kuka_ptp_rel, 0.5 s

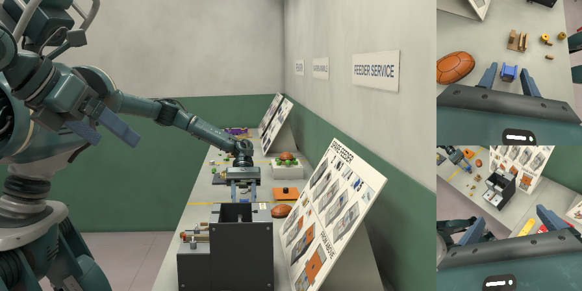R joints -12 67 54 127 -70 90 -21, 343 -336 1161, 51 54 -67, 78 -63 8, 110. L joints 64 59 -90 65 -38 65 -103, 488 318 843, 6 -76 -65, -100 -9 1, 49. Torso joints 416. Base. Camera 606 -964 1263, -15 97 -18, 99 14 -4

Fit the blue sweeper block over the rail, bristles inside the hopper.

L: GRIP(0.3)
